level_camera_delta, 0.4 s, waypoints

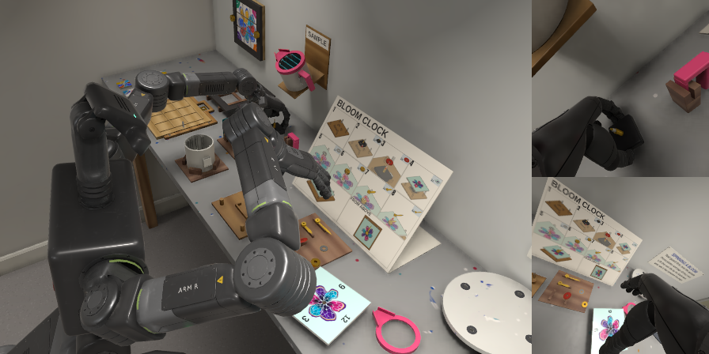R 60 695 810, 0 100 0, 96 0 29, 96, tips 15 -12 123, 21 106 124, 4 106 125, -13 107 122, -28 104 102. L 26 959 1466, 0 100 0, -90 0 -44, 53, tips 15 -13 125, 24 -81 126, 7 -82 125, -10 -40 65, -21 -39 59. Base. Camera 979, 0 63 78, 100 0 0

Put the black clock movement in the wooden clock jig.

R500500500500500500500 L500492499500500500483t501489499i500507499m500508499r500500496l501500496
